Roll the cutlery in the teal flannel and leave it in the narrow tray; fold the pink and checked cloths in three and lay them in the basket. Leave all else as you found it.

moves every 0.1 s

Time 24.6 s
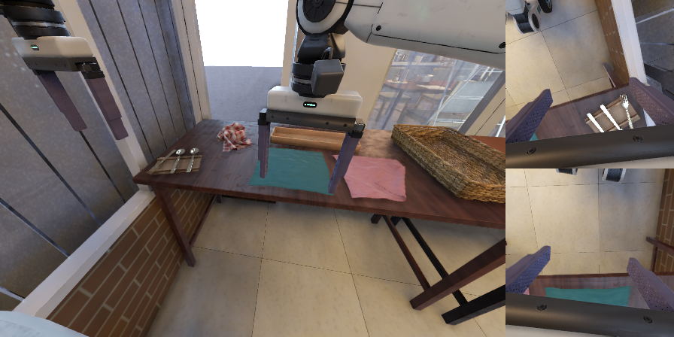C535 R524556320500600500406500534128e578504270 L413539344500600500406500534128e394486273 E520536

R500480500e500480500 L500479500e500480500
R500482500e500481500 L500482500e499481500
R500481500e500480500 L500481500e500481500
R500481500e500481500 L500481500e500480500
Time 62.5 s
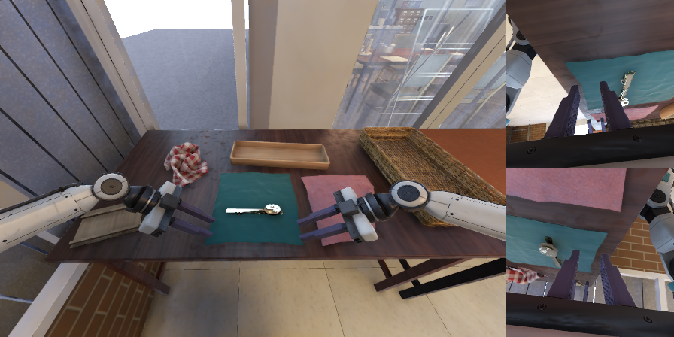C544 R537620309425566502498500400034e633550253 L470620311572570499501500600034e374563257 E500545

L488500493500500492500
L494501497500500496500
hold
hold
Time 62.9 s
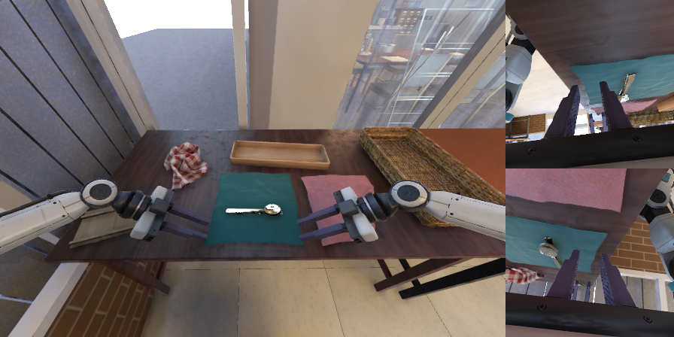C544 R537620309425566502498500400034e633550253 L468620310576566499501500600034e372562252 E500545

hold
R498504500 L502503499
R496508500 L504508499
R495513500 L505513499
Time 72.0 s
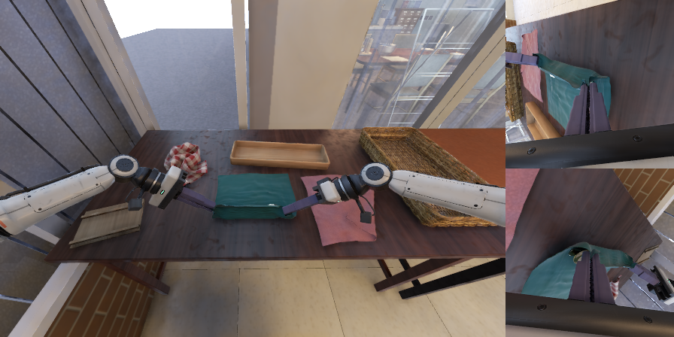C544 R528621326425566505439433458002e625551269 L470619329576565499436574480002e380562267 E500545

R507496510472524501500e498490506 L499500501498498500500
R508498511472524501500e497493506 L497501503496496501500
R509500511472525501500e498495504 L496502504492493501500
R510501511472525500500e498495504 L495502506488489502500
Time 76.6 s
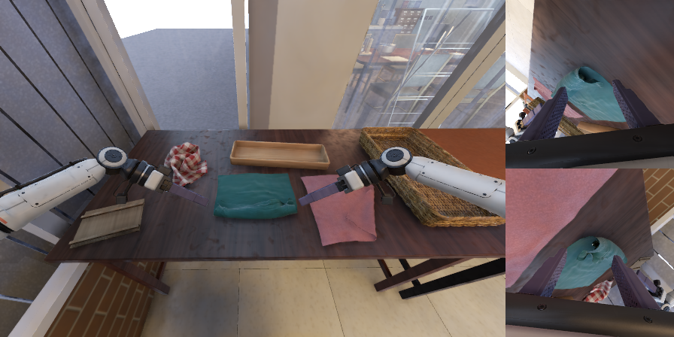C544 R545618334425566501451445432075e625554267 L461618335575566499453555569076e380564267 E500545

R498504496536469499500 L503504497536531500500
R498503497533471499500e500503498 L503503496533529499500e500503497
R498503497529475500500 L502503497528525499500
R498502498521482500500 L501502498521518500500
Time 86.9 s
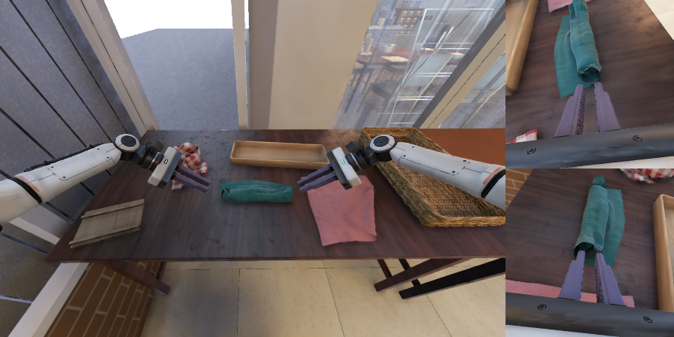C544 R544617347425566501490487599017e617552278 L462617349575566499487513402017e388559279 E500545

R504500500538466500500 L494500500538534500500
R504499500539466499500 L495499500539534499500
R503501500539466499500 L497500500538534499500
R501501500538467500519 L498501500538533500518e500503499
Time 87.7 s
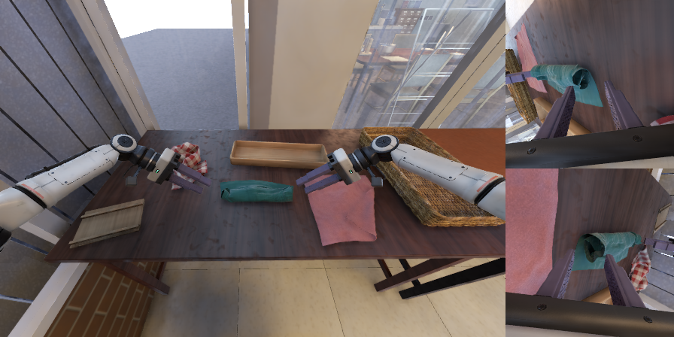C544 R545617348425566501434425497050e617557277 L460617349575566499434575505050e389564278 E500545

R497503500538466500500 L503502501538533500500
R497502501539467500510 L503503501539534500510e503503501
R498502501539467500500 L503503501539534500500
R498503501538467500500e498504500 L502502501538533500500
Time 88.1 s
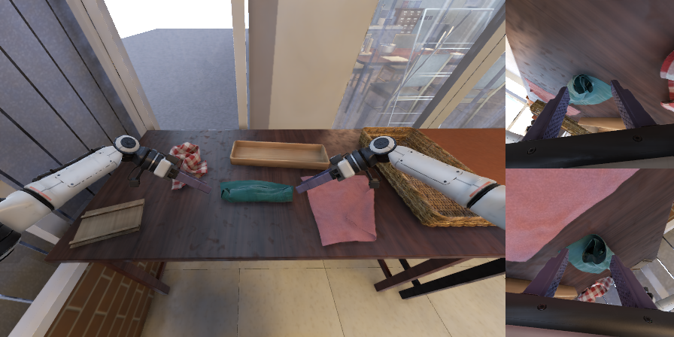C544 R544618348425566501458453422069e616561276 L461619349575566499460547579069e390566278 E500545

R498503501534469499500 L502502500534530500500
R498502501530474499500 L501502500530526499500
R498501500522481500500 L501502500522520499500
R499501500514488500500 L501501501514513500500
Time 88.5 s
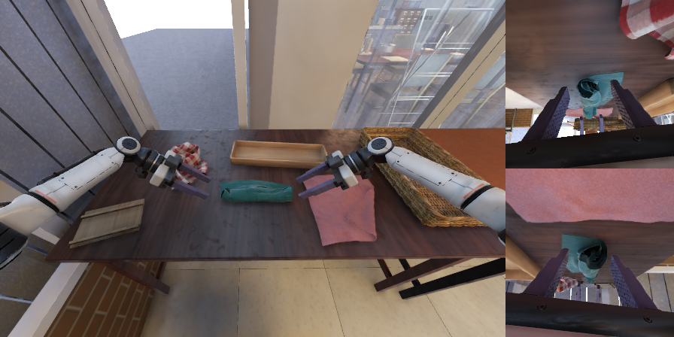C544 R544619348425566501493494400069e615562276 L462619349576566499496506600069e392568278 E500545

R500500501507494500500 L501500500507506500500
L500500500
hold
hold
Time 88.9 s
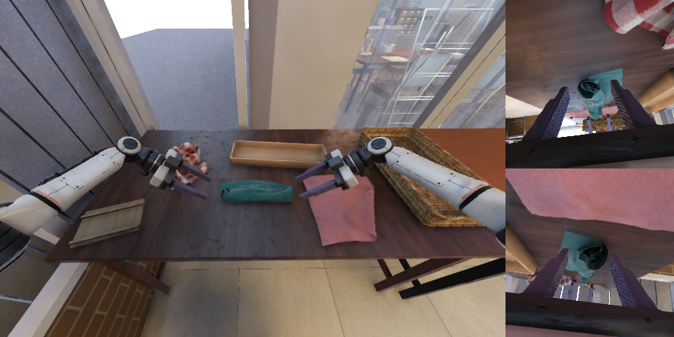C544 R544619348425566501499500400069e615563276 L462619349575566499502500600069e392569278 E500545

R497502499500500500503 L504502499500500500503
R493504498500500500504 L508504499500500500504
R488508498 L514507498
R484511498 L519510497
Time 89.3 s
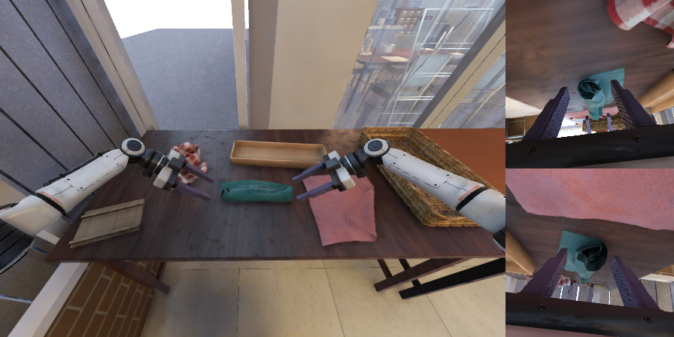C544 R541621348425566501499500400073e614564277 L466621349575566499502500600069e393570278 E500545

R482513497 L522513497
R483514497 L521515497e507505503
R487514498 L516514498
R491512499 L510511499
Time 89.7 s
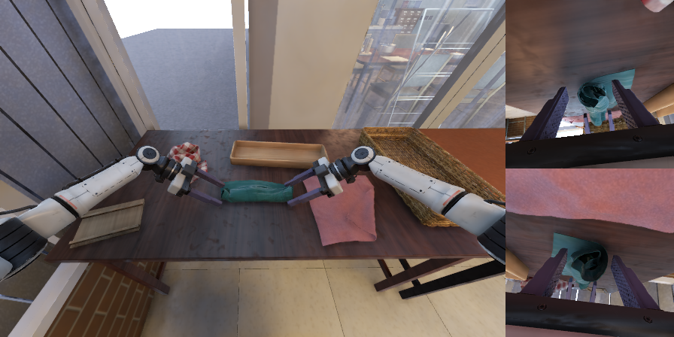C544 R534627347425566501499500400073e611567278 L474627348575566499502500600073e396572279 E500545

R495508500 L505508500
R498505501500500500482 L502505500500500500482
R499502502 L501503501
R500501502500500500463 L500503502500500501463
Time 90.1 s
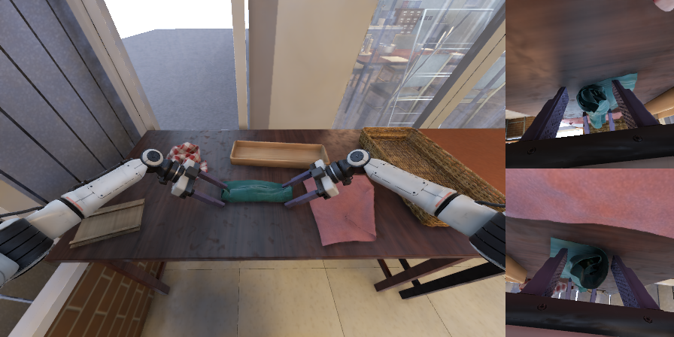C544 R532629347425566501499500400073e610569278 L476629348576565499502499600073e397574279 E500545

R500501505 L500503504
R500501507500500500460 L500503506499500501460
R500501508500500500490 L499503507499500500490
R500501508499500500490 L499503508499500500490
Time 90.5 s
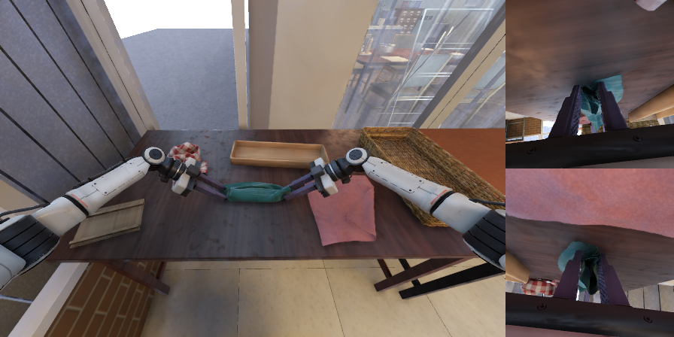C544 R532629350425566501499501400025e608569280 L476629350576565499502499600027e399573281 E500545

R500501510499500499490 L499503510499500501490
R500501511500500499490 L499503511499500501490
R500501509500500500490 L499503509500499501490
R500501508500501500490 L499503507500499501490
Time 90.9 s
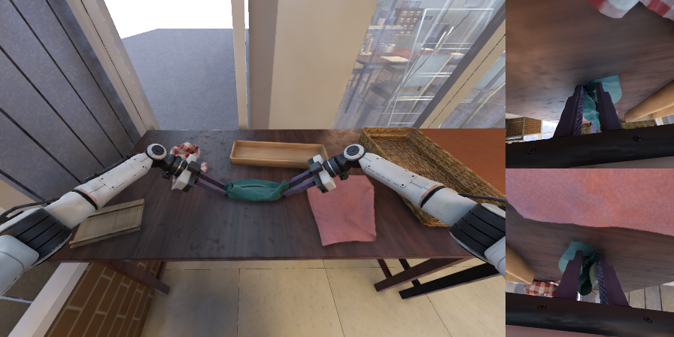C544 R532629353425566501499500400024e604569283 L476629354576565499502500600020e403573284 E500545

R500501505500501500490 L499503505499500501491
R500501504500500500490 L499503504499500501490
R500501502500500500494 L499503502500500501493
R500501501500500499495e501496501
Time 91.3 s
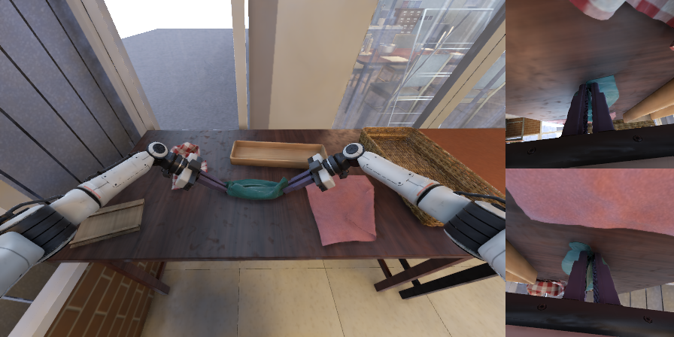C544 R532629355424565501499500400011e603569284 L476629356576566499502500600007e405572285 E500545

R501502501500500499495 L499503500
R500501501500500500493 L499503500499500500492
R500501500 L499503499499500501495
hold
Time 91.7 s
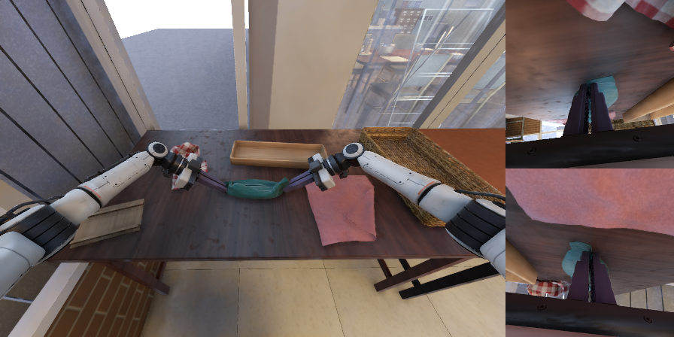C544 R532629355425566501499500400004e603568284 L476629356576565499502500600005e405572285 E500545

hold
hold
hold
hold
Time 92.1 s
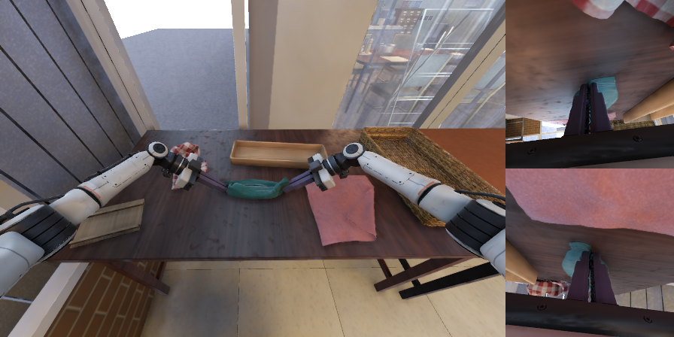C544 R532629355425566501499500400005e603568284 L476629356575566499502500600003e405572285 E500545

R500500500496503499500 L499501500496497500500
R500498501492507499500 L499499501491493500500
R499495502485513500500 L500496501485487501500
R498492502479519501500 L501493502479481501500
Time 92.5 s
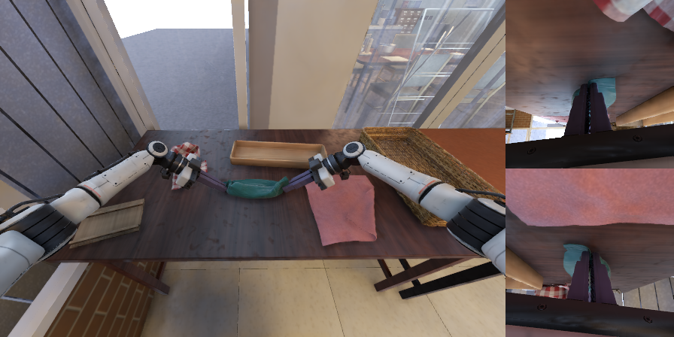C544 R532629355425566501491491401005e603567284 L476628356575566498494509599003e405572286 E500545

R498492502474523500500 L501493502474477500500
R498493503472525500500 L501494502472475500500e498492503
R498495503471526500500 L502495503471474500500
R498497502470526501500e499492504 L501496503470474500500
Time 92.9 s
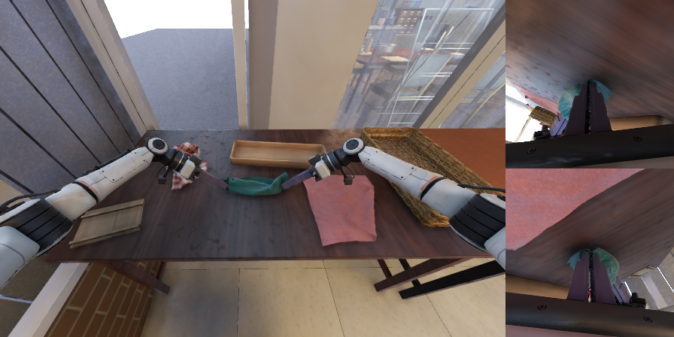C544 R532626356425566501455451425004e603565285 L476626357575566499458549576003e404569287 E500545

R498497502470526501500 L502497502470474500500
R499498502470526500500 L502498502470474500500
R499499502470526500500 L501500502470474500500
R499500503470526501500 L501500503470474500500
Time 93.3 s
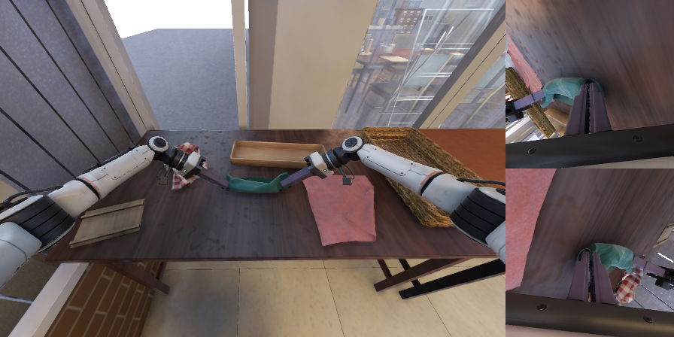C544 R531625357425566501436427476004e603562287 L477625358575566499437573526003e405568288 E500545

R499501503471526501500 L501500503471474501500
R499500502471526500500 L501500502471474501500
R499498502472525500500e500492504 L501498502472475500500e499494503
R499494502474523500500 L501494502474477500500
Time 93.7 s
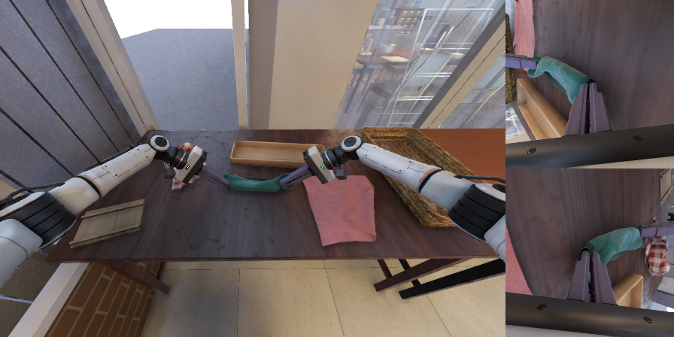C544 R530625358425566501437427526004e602561288 L477625359575566499436573476003e405567289 E500545

R500484502480518500500 L500483502480482500500
R501472501486512500500 L500472501486488500500
R501462500493506500500 L499463500492494500500
R500460499 L499461500497498500500
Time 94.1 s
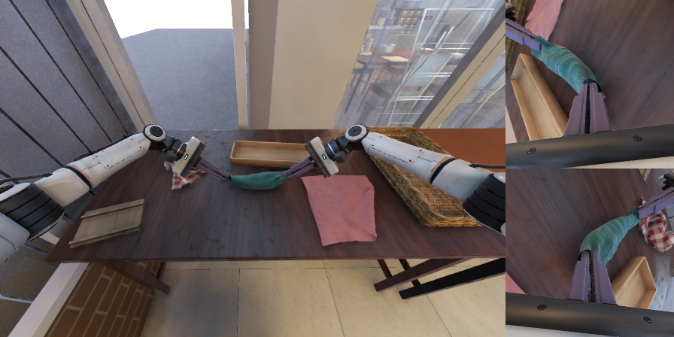C544 R530616359425566501447439558004e605554288 L478616360575566499445561443003e403561290 E500545

R501468500499500501500 L499468500
R500480500 L500479500
R500491500 L500490500
R500497500 L500497500
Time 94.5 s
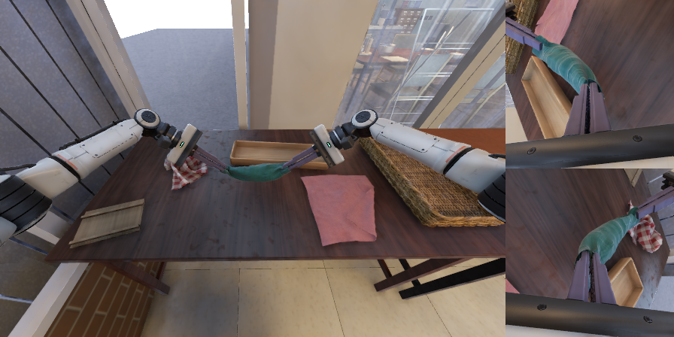C544 R530604359425566501448439560004e607550288 L477604360575566499446561442003e401557290 E500545

hold
hold
hold
B501500500
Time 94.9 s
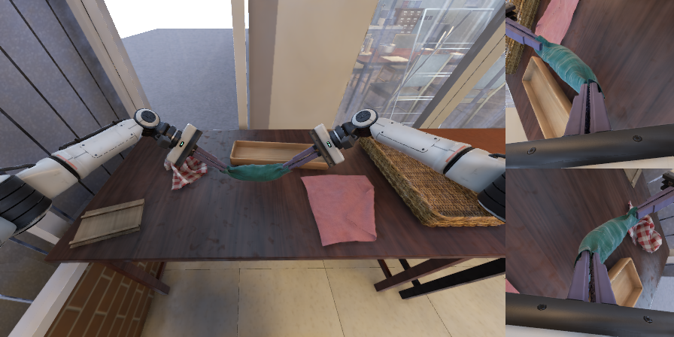C544 R530604359425566501448439559004e606550288 L478604360575566499446561442003e401557290 E500545

B509500500
B523500500
B538500500
B550500500
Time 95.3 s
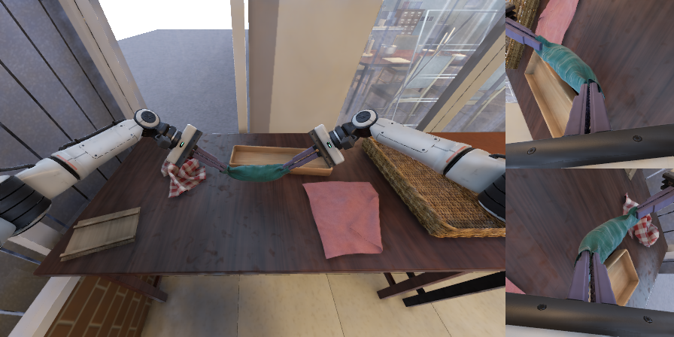C544 R530604359425566501448439559004e606551286 L477604360575566499446561442003e400558287 E500545

B557500499
B558500499
B554500500
B546500500
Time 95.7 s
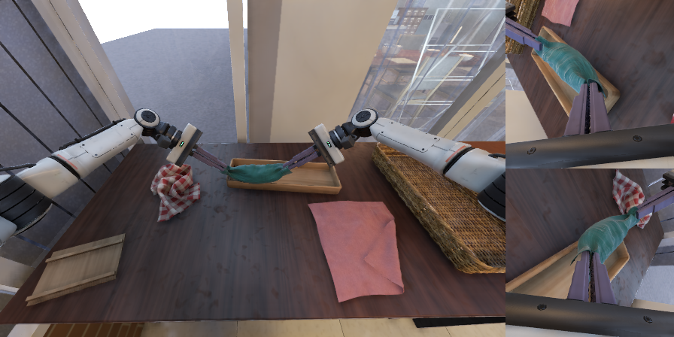C544 R530604359425566500447439560004e606550285 L478604359575566498446561442003e401557287 E500545

B535500500
B520500500
hold
hold
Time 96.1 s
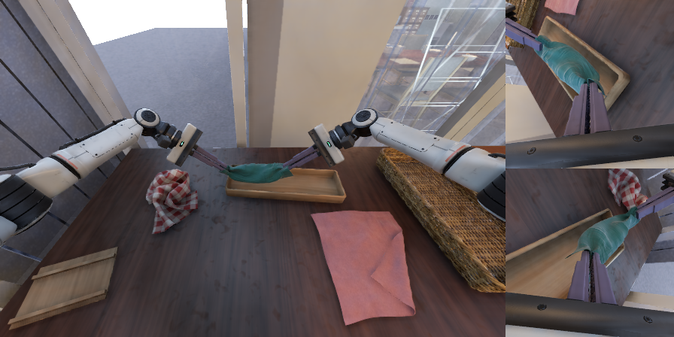C544 R530604359425566500447439560004e606550288 L478604360575566498446561442003e401557290 E500545

hold
hold
hold
hold
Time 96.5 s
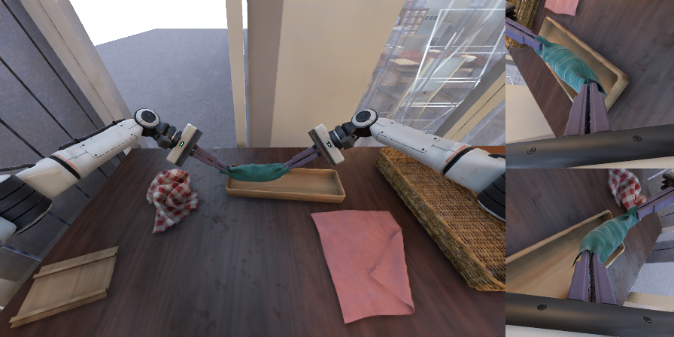C544 R530604359425566501447439559004e606551288 L478604360575566499446561442003e401557290 E500545

hold
hold
hold
hold
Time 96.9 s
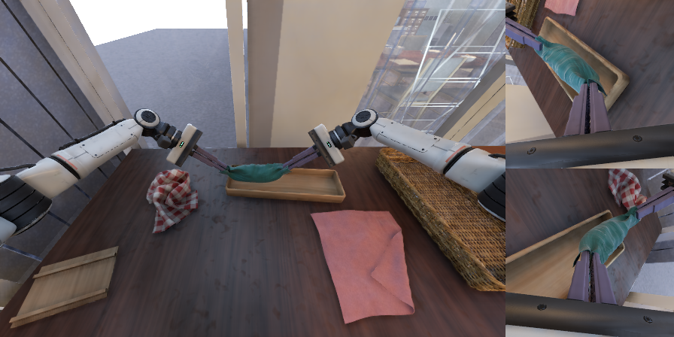C544 R530604359425566501448439559004e606551288 L478604360575566499446561442003e401557290 E500545

hold
hold
hold
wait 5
R506500500 L506500501
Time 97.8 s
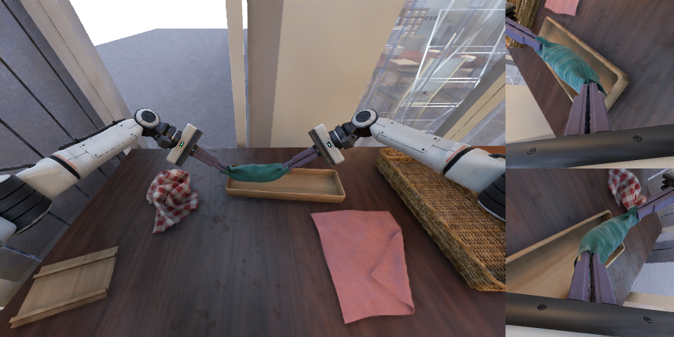C544 R531604359425566501448439559004e606551288 L478604360575566499446561442003e401557290 E500545

R514500501500501500500 L514500503500501500500
R526500503500503500500 L525500507500502500500
R535500504500503500500 L535500509500503500500
R542500504500503500500 L542500511500503501500
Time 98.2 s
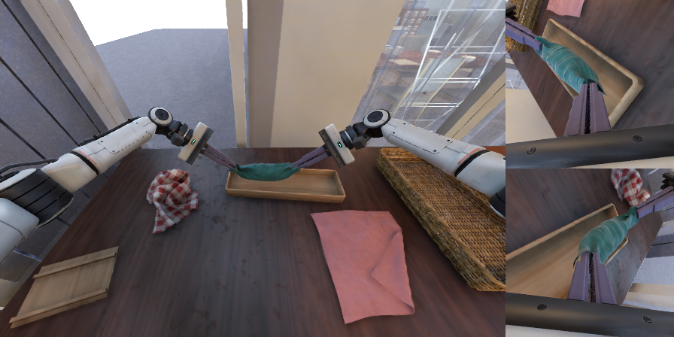C544 R541604360425566503449439561004e610551286 L488604362575566496444561444003e409558295 E500545

R544502504500504500500 L544503512500503501500
R538509504500504500500 L538509511501502500500
R528516504 L528516508501502500500
R516524503500501499500e496505501 L515524505
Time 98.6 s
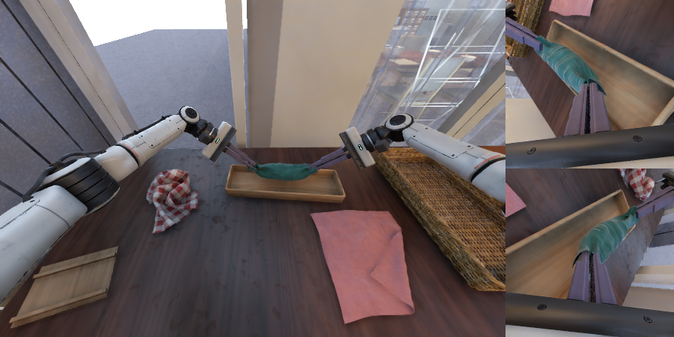C544 R557608362425566507452439563004e612552283 L504608366575566493441561446003e428557301 E500545

R507528501 L507528503
R502528499 L501528500
R500525497 L500525498
R500520496 L499521496
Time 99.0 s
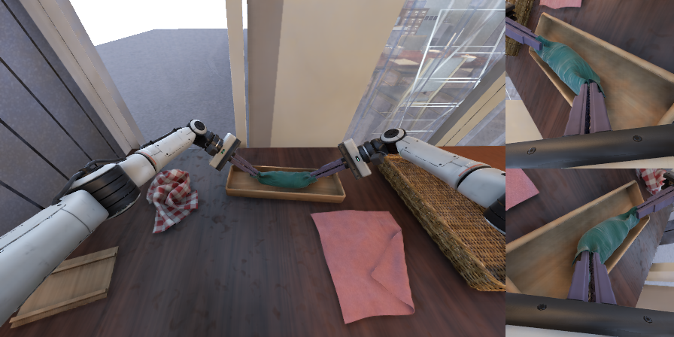C544 R559620361425566507452439564004e610557284 L506620366575566493441561447003e435561300 E500545

R500516495 L499515495
R499510496 L499510495
R500506497 L500507497
R500503499
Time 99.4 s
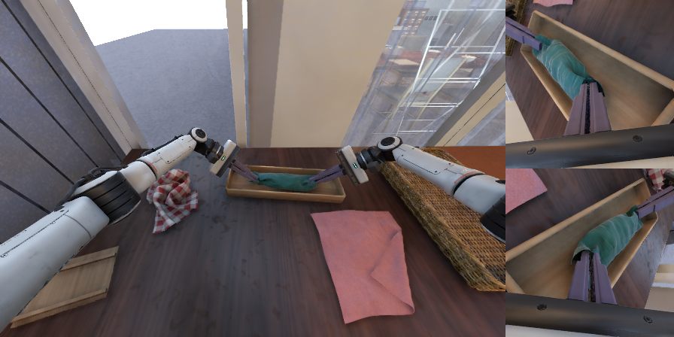C544 R559625360425566507452439563004e610559283 L506625365575566493441561447003e434564299 E500545

hold
L500500500
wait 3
R501500500500500500514 L499500500500500500514
R502499500 L498500500
